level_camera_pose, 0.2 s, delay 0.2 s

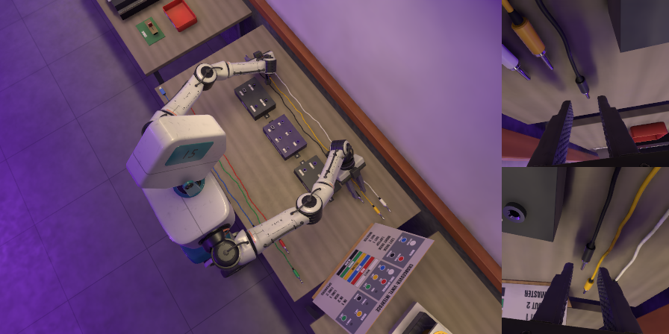R 368 1415 335, 41 77 -49, 78 -1 63, 34. L -88 1414 1026, -34 67 66, -89 0 -46, 35. Base. Camera 1459, -6 95 31, 100 6 0
R592854334541577451578499563034 L478853506466567566411500454035 B500500500

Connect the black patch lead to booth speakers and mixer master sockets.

R592860334541576450578499563025 L478860507465567566412501453025
